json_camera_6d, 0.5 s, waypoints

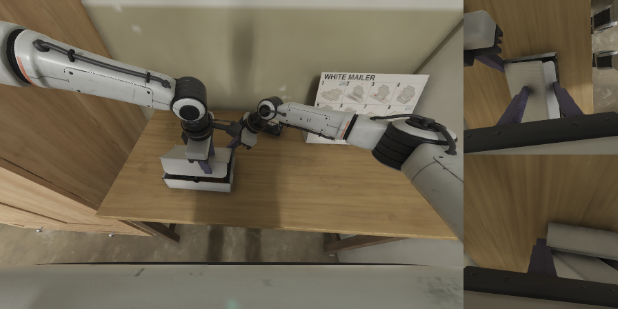R -12 -25 655, -49 44 75, -12 82 -55, 0. L -74 23 512, 1 48 88, -8 88 -48, 59. Base. Head 0 53. Camera 561, 0 -61 -79
{"right": {"position": [-0.012, -0.025, 0.655], "rotation": [0.863, 0.362, 0.352, -0.119, 0.823, -0.555], "gripper": 0.000}, "left": {"position": [-0.074, 0.023, 0.512], "rotation": [0.997, 0.061, -0.048, -0.076, 0.876, -0.476], "gripper": 0.059}, "base": [0.000, 0.000, 0.000], "head": [0.002, 0.920]}

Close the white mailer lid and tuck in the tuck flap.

{"right": {"position": [-0.012, -0.024, 0.655], "rotation": [0.863, 0.363, 0.351, -0.120, 0.823, -0.556], "gripper": 0.000}, "left": {"position": [-0.075, 0.046, 0.530], "rotation": [0.997, 0.062, -0.049, -0.078, 0.882, -0.465], "gripper": 0.058}, "base": [0.000, 0.000, 0.000], "head": [0.002, 0.919]}
